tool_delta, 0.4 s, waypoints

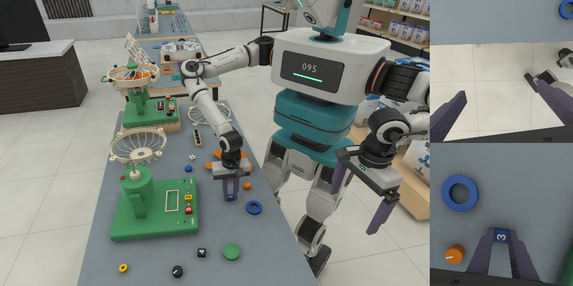R 42 741 673, 0 100 0, -99 0 -15, 25. L 352 548 449, 0 100 0, -30 0 95, 128. Base. Camera 756, -1 59 81, 100 2 0

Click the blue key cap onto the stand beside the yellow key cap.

R500503471500500507475 B500500500
